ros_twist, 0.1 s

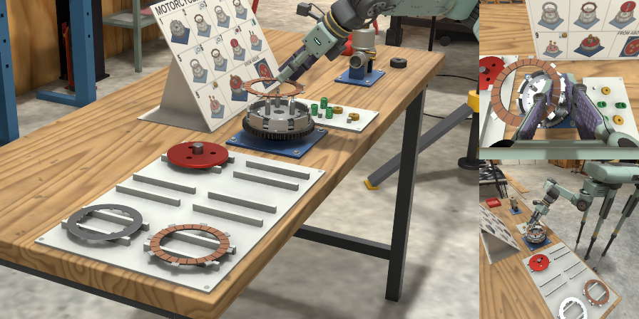R 687 188 131, 61 25 -75, 38 -93 0, 21. Base. Camera -447 1326 626, 69 -61 -40, -66 -75 2

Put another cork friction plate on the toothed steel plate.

twist: {linear: {x: 0.013, y: -0.059, z: 0.000}, angular: {x: 0.00, y: 0.00, z: 0.00}}
gripper: {position: 0.000}
cmd_vel: {linear: {x: 0.000, y: 0.000}, angular: {z: 0.00}}
